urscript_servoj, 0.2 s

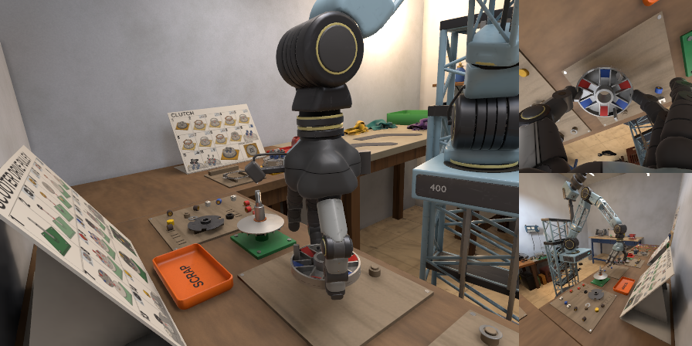R joints -20 23 -32 116 17 46 110, 623 -61 80, 1 0 -100, -66 -75 0, 92, tips 0 -61 176, 30 111 167, 0 55 178, -30 109 169. Torso joints 390. Base. Camera 950 187 321, -64 -73 -26, -73 67 -9
servoj([-0.3532, 0.3998, -0.5543, 2.0184, 0.2927, 0.7942, 1.9224])
rq_move(100)
set_thumb([0.000, -0.061, 0.176])
set_index([0.030, 0.111, 0.167])
set_middle([0.000, 0.055, 0.178])
set_ring([-0.030, 0.109, 0.169])
set_torso([0.390])
set_base([0.000, 0.000, 0.0000])

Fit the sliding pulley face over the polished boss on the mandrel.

servoj([-0.3270, 0.3400, -0.5900, 2.0055, 0.2477, 0.8634, 1.8955])
rq_move(125)
set_thumb([0.000, -0.044, 0.175])
set_index([0.030, 0.103, 0.172])
set_middle([0.000, 0.030, 0.175])
set_ring([-0.030, 0.104, 0.172])
set_base([0.000, 0.000, -0.0002])
